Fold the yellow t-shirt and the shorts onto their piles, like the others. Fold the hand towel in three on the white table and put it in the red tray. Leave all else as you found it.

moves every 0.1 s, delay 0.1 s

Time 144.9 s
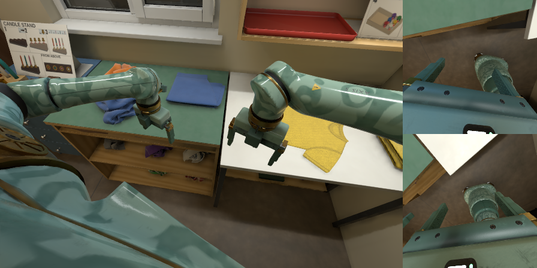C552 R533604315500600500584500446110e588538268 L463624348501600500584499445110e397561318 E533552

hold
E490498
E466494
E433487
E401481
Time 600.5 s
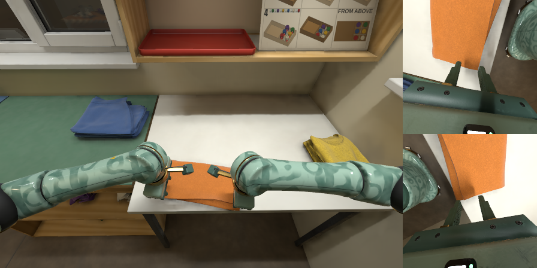C545 R529633313503597525514475596039e598576288 L472632321503597525486525404040e402583284 E500546

R500500515 L500500515 B485500500
R500500515 L500500515 B485500500
R500499514 L500499514 B486500500
R500499512 L501499512 B487500500
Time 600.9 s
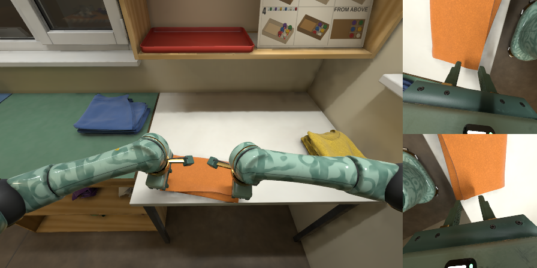C545 R529633320503597525514475596039e597575289 L472633328503597525486525404040e404582285 E500546

R500499511 L500500511 B488500500
R500500511 L500500511 B489500500
R500500510 L500499510 B490500500
R500499508 L500499508 B491500500
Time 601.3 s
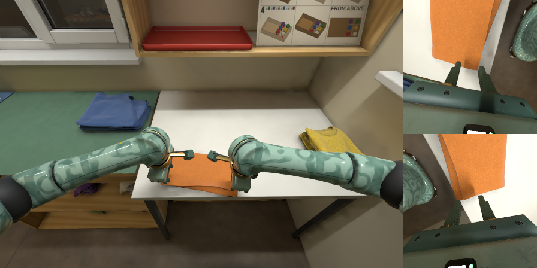C545 R529633325503597525514475596039e596574289 L472632333503597525486525404040e406581287 E500546

R500499506 L500500507 B492500501
R501499505 L500500505 B494500501
R501500504 L500499503 B496500500
L500499502
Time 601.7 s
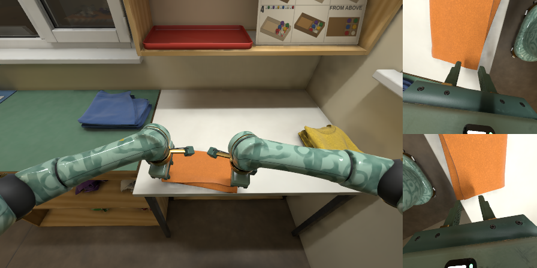C545 R529632328503597525514475596039e595574290 L473633335503597525486525404040e407581287 E500546

L500500501 B499500500
R500499500
hold
hold
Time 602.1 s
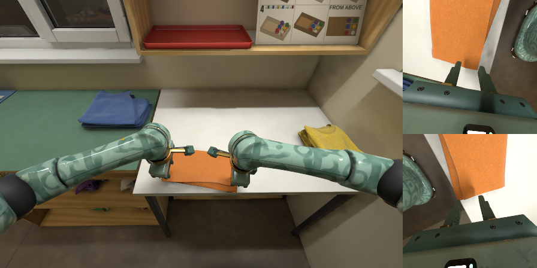C545 R529632328503597525514475596039e595574290 L473633336503597525486525404040e407581287 E500546

R500500500
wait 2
R499500503499500500500 L501500503499500500500
R499500507498500500497 L502500507498500500497
R499501511496500501500 L504501512496500500500
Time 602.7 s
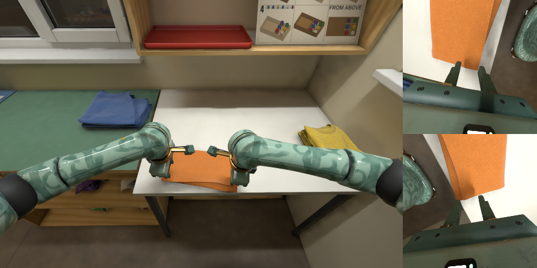C545 R529633329503597524514476596038e595574290 L473633337503597524486524404040e407581288 E500546

R498502513495500501500 L505502515494501501495
R497505515493501501500 L505504517493501501500
R497507517493501501495 L505506518493500501500
R497508515493500501500 L505508517493500501500
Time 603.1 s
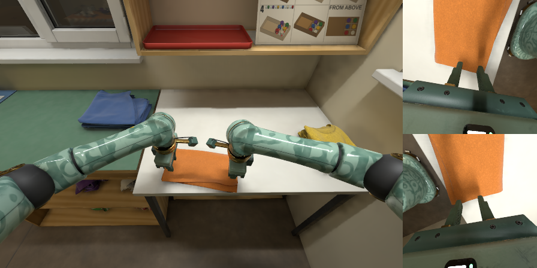C545 R528634335502599515515485598031e591574292 L475634343502599515485515402034e414580292 E500546

R498510513493500501500 L505508515493500501496
R499511512493501501500 L504510513494500500500
R499512510494501501500 L503511512495501500500
R499513508496500501500 L502513510496501501500
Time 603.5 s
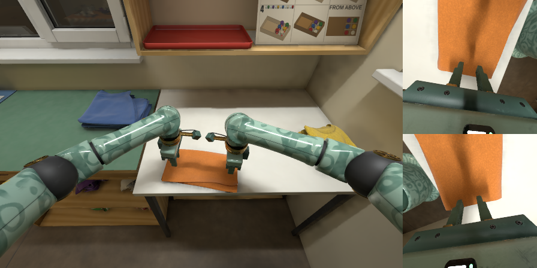C545 R527639341501600504516496599031e584574294 L477639350501600505485505401030e424578296 E500546

R500514506498500500500 L502514507497500501500
R500512504499500500500 L501512504
R500508503499500500500 L500509502
R499504501 L500504501500500500500
